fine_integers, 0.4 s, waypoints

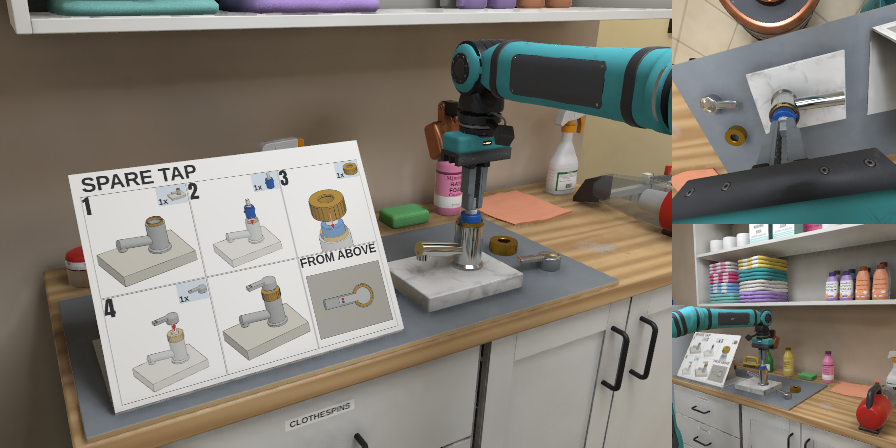R 540 -9 157, 1 0 -100, -7 100 0, 9. Base. Camera -275 599 486, 86 -37 -35, -40 -92 0
53953,-919,15734,-1145,31343,-26,891,0,0,0

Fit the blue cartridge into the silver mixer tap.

53957,-930,15433,-1149,31429,-31,2791,-4,-13,1
